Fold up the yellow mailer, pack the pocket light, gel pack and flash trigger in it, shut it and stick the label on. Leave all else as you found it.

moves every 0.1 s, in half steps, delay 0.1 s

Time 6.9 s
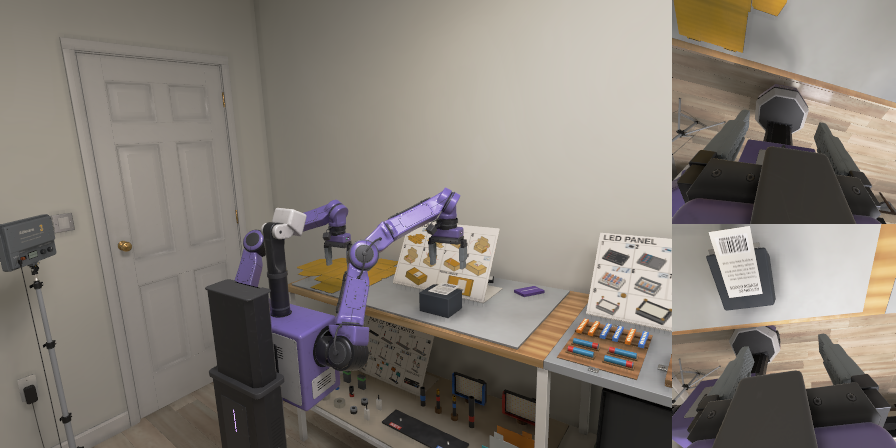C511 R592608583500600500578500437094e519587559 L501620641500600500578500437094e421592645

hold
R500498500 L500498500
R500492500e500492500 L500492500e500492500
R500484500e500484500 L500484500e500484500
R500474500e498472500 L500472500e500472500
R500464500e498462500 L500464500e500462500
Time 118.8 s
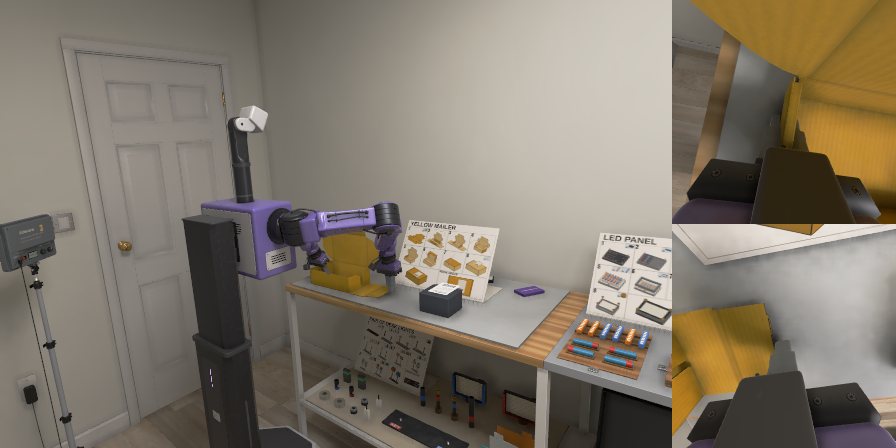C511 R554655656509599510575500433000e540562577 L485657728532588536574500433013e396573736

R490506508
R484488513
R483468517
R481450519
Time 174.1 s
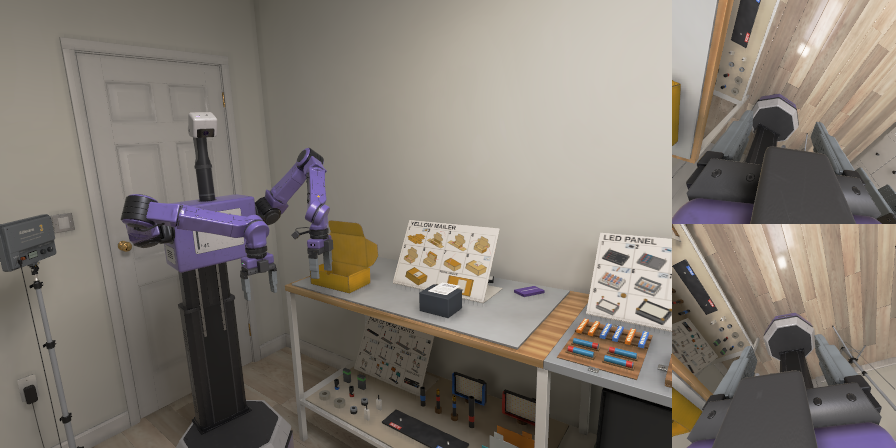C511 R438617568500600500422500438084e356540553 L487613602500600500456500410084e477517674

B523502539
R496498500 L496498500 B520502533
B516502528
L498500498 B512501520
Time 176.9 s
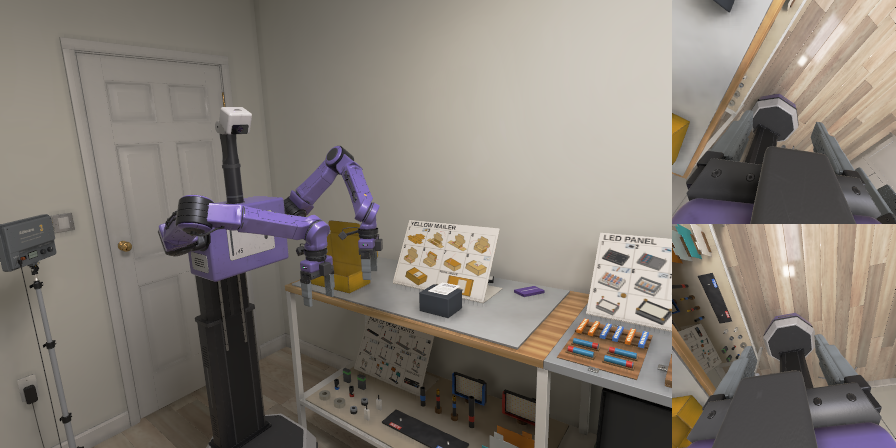C511 R485617546500600500431500427084e408540520 L529613586500600500469500405084e508517659

B565498496
B568498496
B570498497
B573499498
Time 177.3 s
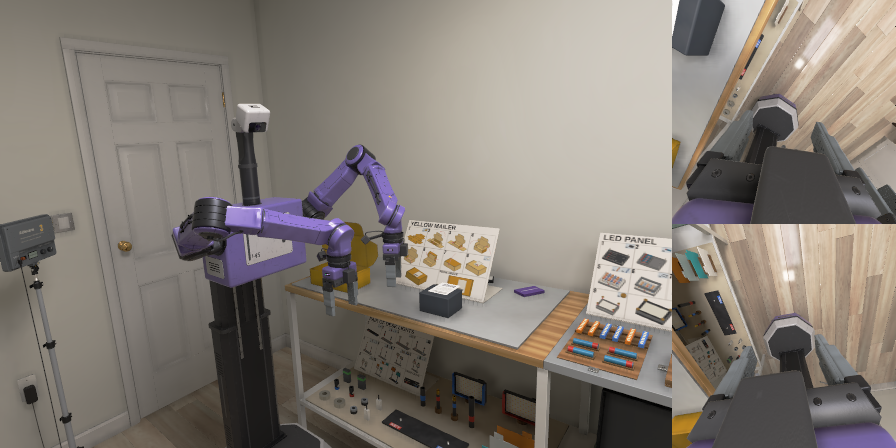C511 R503617526500600500430500428084e424540502 L547613565500600500467500406084e527517639

B575499498
B577499498
B578499497
B579499498
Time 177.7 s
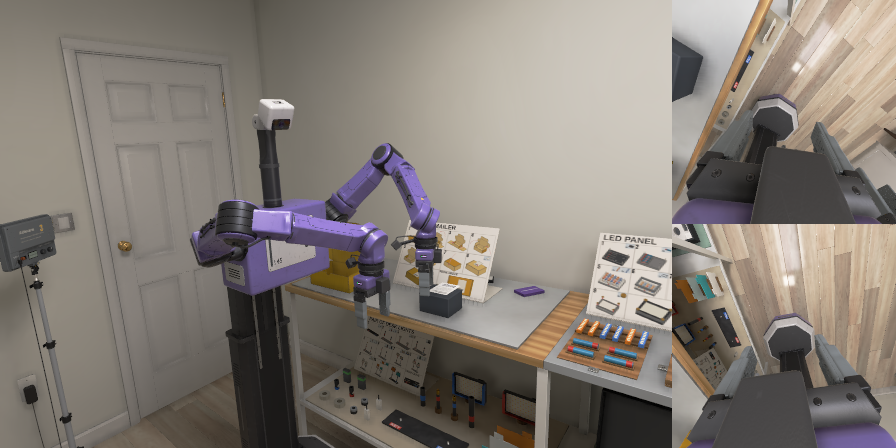C511 R524617503500600500429500429084e444540480 L568613542500600500466500406084e549517617

B580499497
B580499497
B580499497
B579499496
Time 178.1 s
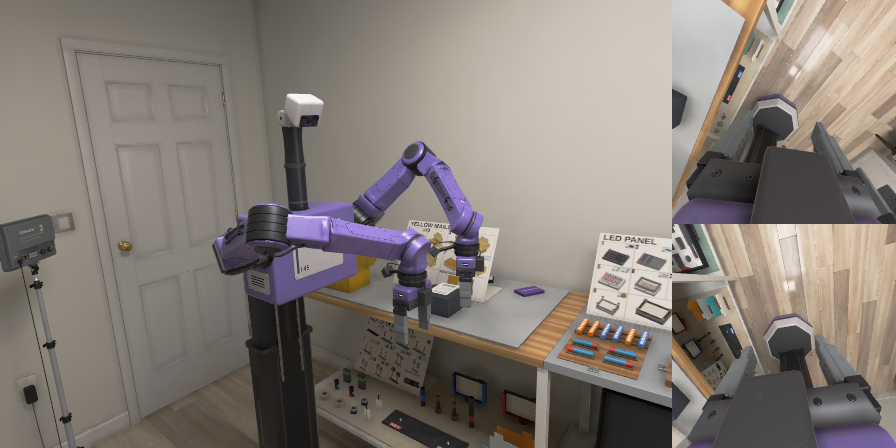C511 R546617479500600500429500430084e466540457 L591613518500600500465500406084e572517592

B579499497
B577499497
B575499497
B573500497
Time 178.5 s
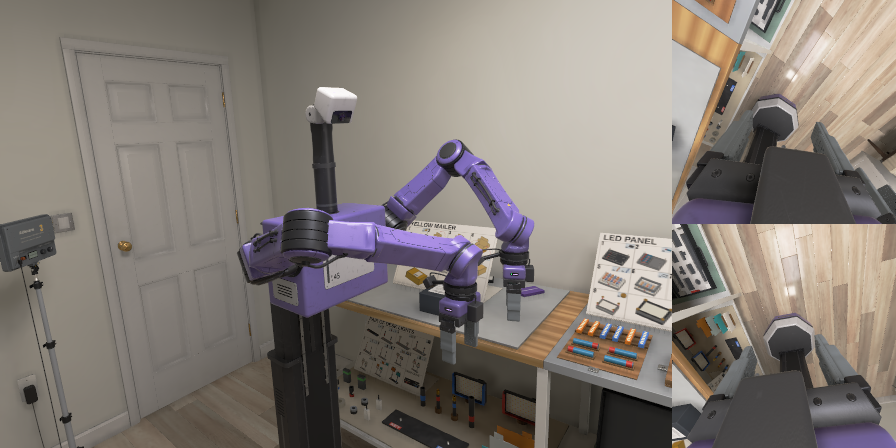C511 R567617455500600500428500431084e487540434 L612613493500600500464500407084e594517568

B571500498
B568500497
B565500496
B562500497
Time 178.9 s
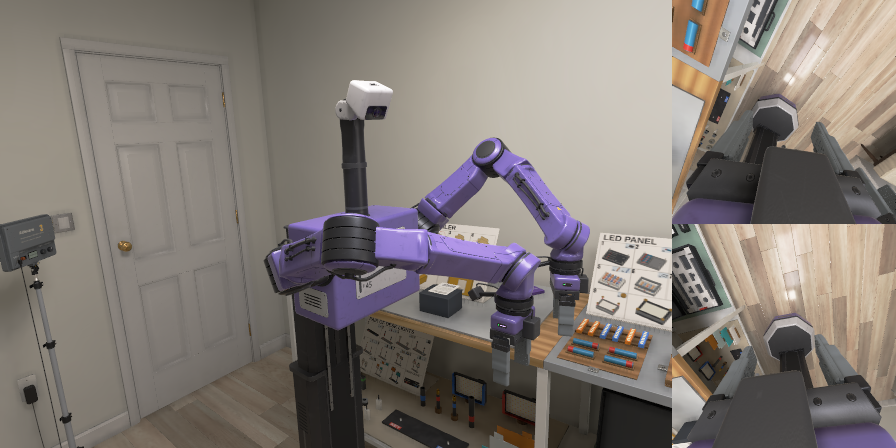C511 R588617431500600500427500432084e510540408 L633613468500600500463500407084e619517541

B558500497
B553500497
B549500497
B545500497
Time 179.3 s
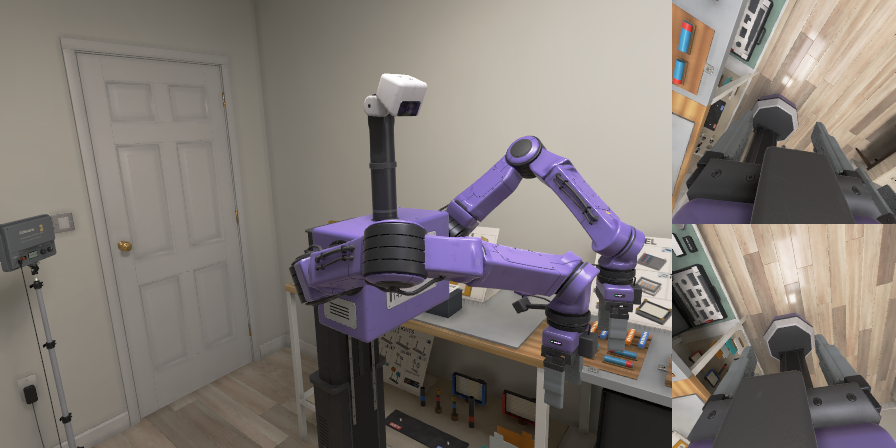C511 R601617416500600500426500432084e521540395 L646613453500600500462500407084e631517527

B540500497
B535500498
B530500498
B525500498
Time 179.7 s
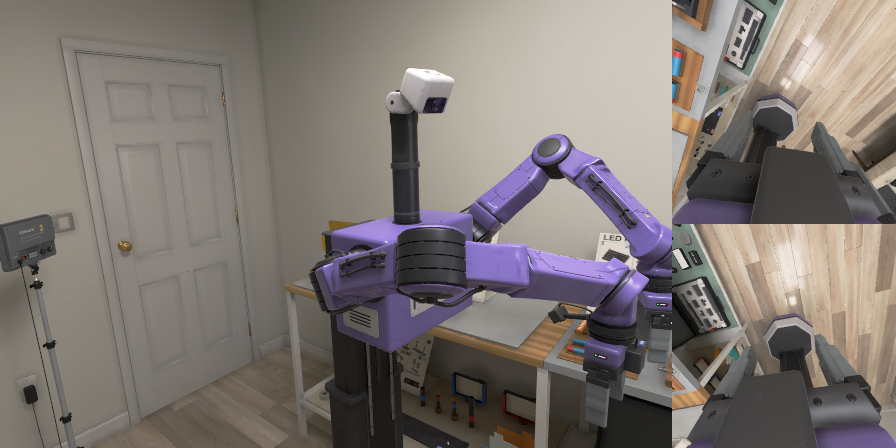C511 R611617404500600500426500433084e532540383 L657613440500600500462500408084e642517514

B519500499
B514500499
B508500499
B504500500
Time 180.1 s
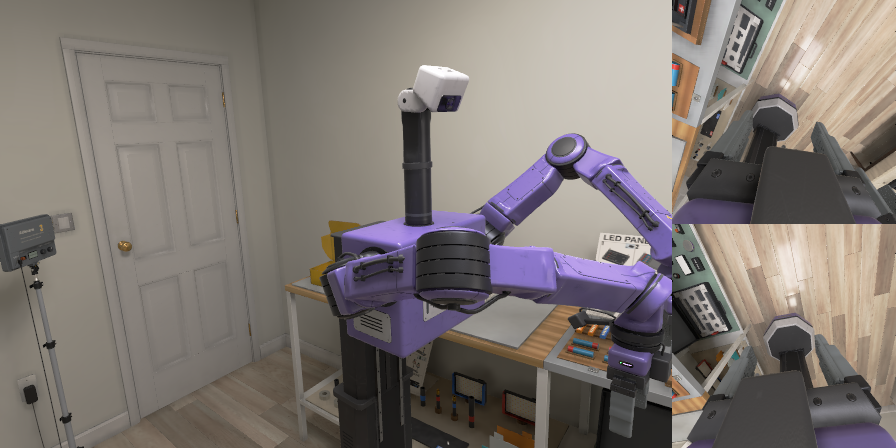C511 R615617398500600500426500433084e537540377 L662613435500600500461500408084e648517508

B501500507
B502500519
B504500533
R504500502 B506500545
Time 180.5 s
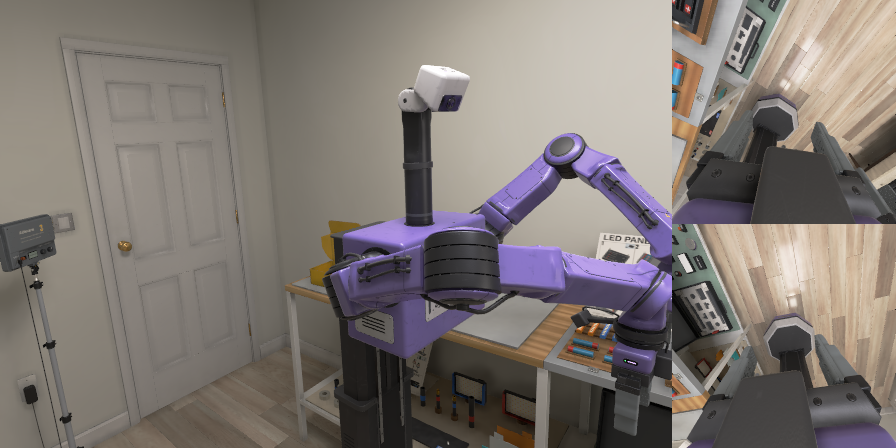C511 R618617400500600500428500430084e540540376 L663613438500600500465500407084e648517509

L504502502 B507500556
L504502504 B508500566
R500500504 B509500574
B510500579
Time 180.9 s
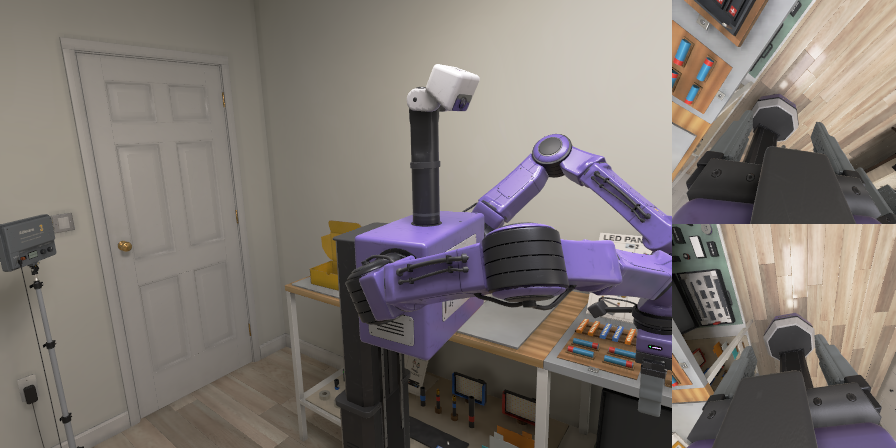C511 R635617412500600500440500420084e559540375 L673613457500600500480500402084e646517523

B510500582
L500500502 B510501583
B510501583
B510500579
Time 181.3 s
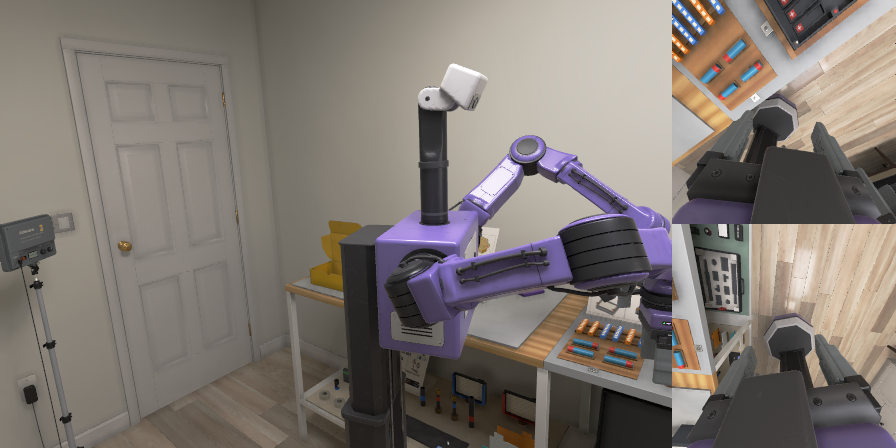C511 R653617433500600500460500408084e587540380 L680613486500600500503500400084e639517544

L498498500 B509500573
B508500565
B507500556
B506500545
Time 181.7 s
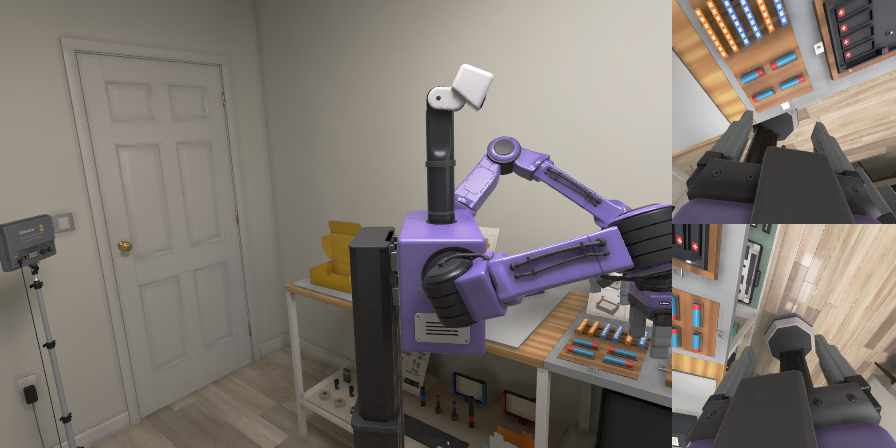C511 R664617455500600500479500402084e612540390 L680613512500600500523500403084e628517561

B505500532
L500500496 B503500519
R500498496
L500500494
